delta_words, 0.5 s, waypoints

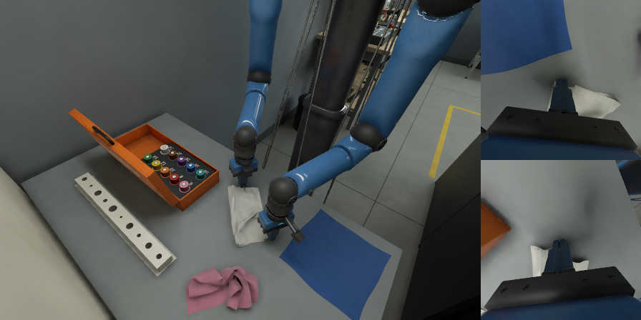R 35 688 595, 0 100 -1, 93 1 37, 2. L 127 686 377, 0 100 0, -93 0 -36, 0. Base. Camera 701, 3 69 73, 100 -4 0

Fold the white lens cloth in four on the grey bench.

R down 2 away 1 tipaway 0 close 1 L up 8 tipaway 0 open 28 B500500500
